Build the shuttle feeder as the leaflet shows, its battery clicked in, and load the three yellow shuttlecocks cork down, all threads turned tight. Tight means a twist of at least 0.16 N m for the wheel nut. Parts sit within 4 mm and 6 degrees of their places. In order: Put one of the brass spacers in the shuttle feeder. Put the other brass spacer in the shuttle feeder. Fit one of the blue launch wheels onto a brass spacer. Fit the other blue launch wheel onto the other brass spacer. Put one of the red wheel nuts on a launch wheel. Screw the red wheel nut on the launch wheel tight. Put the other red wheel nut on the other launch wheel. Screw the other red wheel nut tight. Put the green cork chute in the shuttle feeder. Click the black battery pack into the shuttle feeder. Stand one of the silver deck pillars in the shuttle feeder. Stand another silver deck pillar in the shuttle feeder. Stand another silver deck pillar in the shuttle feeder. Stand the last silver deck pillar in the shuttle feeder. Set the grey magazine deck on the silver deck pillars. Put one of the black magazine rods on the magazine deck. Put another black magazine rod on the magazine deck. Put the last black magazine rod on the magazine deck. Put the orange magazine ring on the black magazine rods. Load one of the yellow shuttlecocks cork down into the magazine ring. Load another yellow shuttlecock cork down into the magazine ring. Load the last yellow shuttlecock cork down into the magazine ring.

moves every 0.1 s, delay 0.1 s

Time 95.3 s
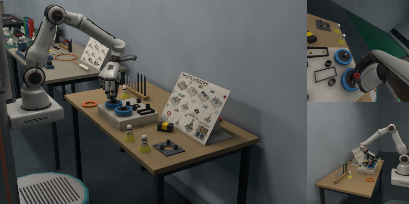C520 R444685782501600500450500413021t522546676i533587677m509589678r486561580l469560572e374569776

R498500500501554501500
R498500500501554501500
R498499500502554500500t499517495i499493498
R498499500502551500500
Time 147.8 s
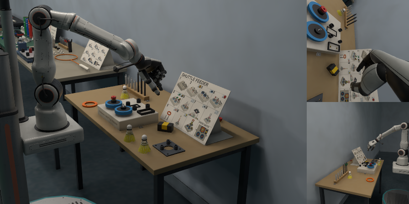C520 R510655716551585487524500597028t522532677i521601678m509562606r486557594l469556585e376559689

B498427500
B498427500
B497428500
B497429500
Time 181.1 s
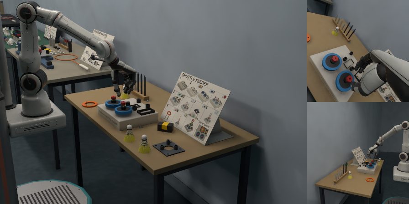C520 R460671755503600495558502581045t521533677i534599678m509600678r486557594l470556585e351559734

R500513498505492503500
R500511499503495502500
R499507500
R499503500
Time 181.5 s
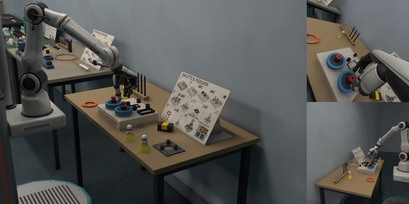C520 R460676755501600500551499586045t521533677i534599678m509600678r486557594l470556585e358560733

hold
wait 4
R499502500500498500500
R499505500500497500500
R499509500500496501500
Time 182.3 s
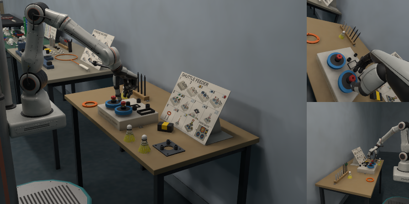C520 R460677755500600500549500587045t521533677i534599678m509600678r486557594l470556585e360560733

R499512500500495501500
R499515500500496500500
R499513500t500502500i500497500m500498500
R499509500t500508500i500492500m500492500
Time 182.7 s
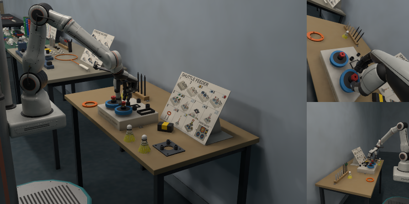C520 R460683755500600500544500590045t521533677i534599678m509599678r486557594l470556585e365561733

R499505500t500512500i500488500m500489500
R499502500t500511500i500488500m500488500
Rt500509500i500495500m500495500
Rt500498500i500495500m500499500
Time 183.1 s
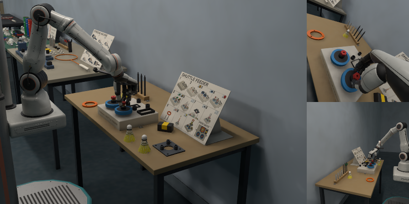C520 R460685755500600500544500590024t521543677i534587678m509588678r486557594l470556585e366561732

Rt500506498i499497499m500497499r500500498l500500499
Rt501514496i499494498m500494497r500500496l500500496
Rt502517495i499494497m500493497r500500496l501500496
Rt501513496i499495498m500495498r500500496l501501496
Rr500500496l501501496
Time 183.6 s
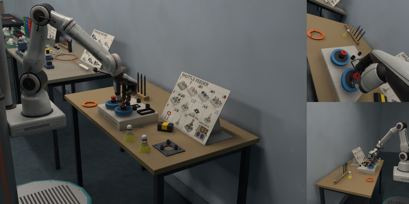C520 R460685755500600500544500590021t521544676i534586678m509587678r486557590l470556581e366561732

Rr500500496
R500499500500505500500t501513497r500501496l500501497
R500499500500513500500r500501496l500501497
R500499500500523500500
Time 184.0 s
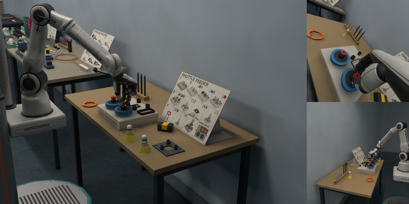C520 R460685755499600500549500587022t521544676i533586678m509587678r486557585l470557577e363561733

R499499500500529500500t501514496m499494497r499501496l500501497
R499499500500527499500t502516495i499494498m499493497l500501497
R499499500499523499500t502517495i499493498m499492497r499502497
R500499500499521499500t502518495l500501499
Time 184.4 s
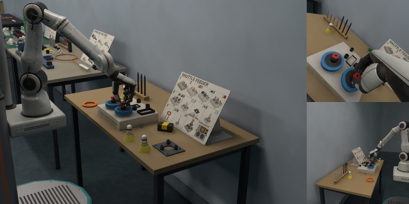C520 R459685755499600501576500565021t521544676i533586678m509587677r486558581l469559573e356559734

R500499500499520499500i499492498r500502499
R499499500499519499500t502517495r500502499
R500499500499516500500
R500499500500512500500
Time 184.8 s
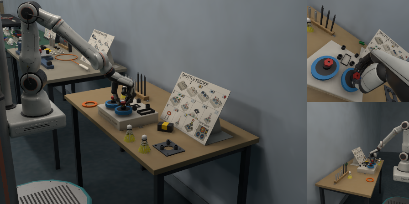C520 R459685755499600501593500536021t521545676i534586678m508588678r486560580l469560572e348559735

R500499500500509500500
R500499499499509500500
R499499500499509500500
R499499500500509500500
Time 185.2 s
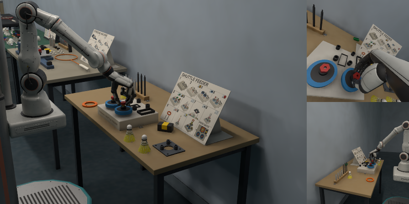C520 R459685755499600500598501521021t521545676i534585678m508587678r486561579l469560572e346559735

R500499500500509500500
R500499500500509500500
R499499500500510500500
R499499500500510500500
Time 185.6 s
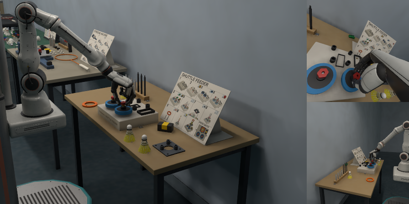C520 R459685755500600501600500508020t521545676i534585678m508588678r486561579l469560572e345559735

R500499500500509500500
R499499500500512501500
R499499500499515501500
R500499500499517500500
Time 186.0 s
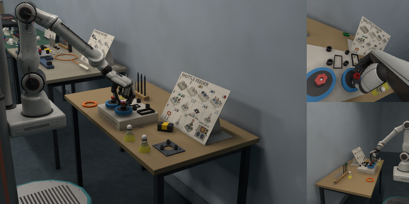C520 R459685755500600501600501494020t520545676i534585678m508588678r486561579l469560572e345559735

R500499500500518500500
R499499500500518500500
R499499500499517501500
R500499500499525501500
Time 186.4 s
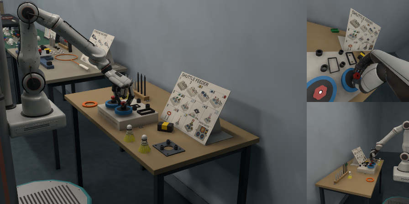C520 R460685755500600501594500466020t521545676i534585678m508588678r486561579l469560572e348559736

R500499499500537501500t504516496i498492497m500490496
R500499499500546501500
R499499500500551501500
R499499500500552502500
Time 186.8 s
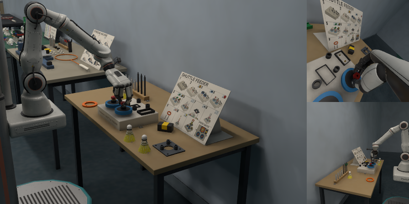C520 R460685755501600501568500426021t522544676i534585678m508587678r486561579l469560572e357560741

R499499500500552502500
R499499500500552502500
R499499500500552502500
R499499500501552502500
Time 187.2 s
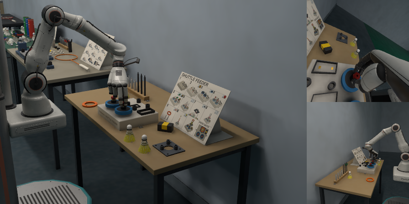C520 R460685755502600500486500401021t522544676i534586678m509587678r486561579l469560572e381568751

R499499500501552502500t501517495m500492496
R498499500502552502500
R498499500502553501500
R498499500502553501500
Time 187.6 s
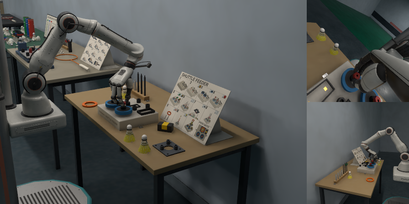C520 R460685755501600499420501440021t522544676i534586678m509587677r486561579l469560572e395576750

R498499501502552501500
R498499501502548501500
R499498501502542500500
R499498501503533500500
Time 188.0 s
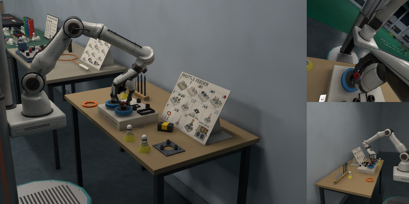C520 R460685755500600498400500510021t522544676i534585678m509587677r486561579l469560572e400579743

R498498501503523500500
R499498501502513499500t500509498i499496499m500495499
R499497501502506499500t500501500i500499500m500499500
R498497501502499500500t500499500i500501500m500501500
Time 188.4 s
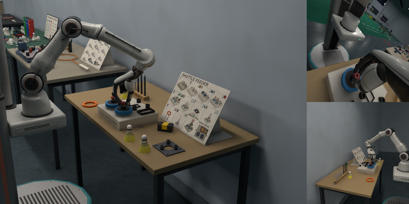C520 R460685755500600499407500538021t522544676i534586678m509587677r486561579l469560572e399578739

R499498501501492500500t500499500i500501500m500501500
R499498501500484500500t500499499i500502499m500502499
R499499501500474500500t500498500i500503500m500503500
R499500501500464500500t500493500i500509500m500508500r500498503l500499502
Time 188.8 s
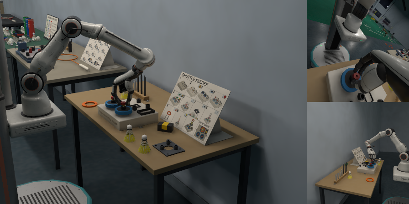C520 R460684755500600500403500523026t522541677i534588677m509589677r486561579l469560572e399578742

R499500500500455500500r500497509l501497507
R499499500499448500500t500496500r500499507l500498505
R499499500499446500500r500499504l501498507
R499499501499447500500r500500503l501499506
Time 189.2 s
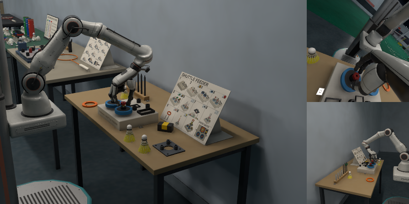C520 R460684755500600502411501455040t522535677i534596678m509597678r486558587l469557578e395576750

R499499500498447499500l501498504
R499498500498446499500r500500503l501500502
R499498500499447500500r500500503l501500502
R499499500499447500500r500500503
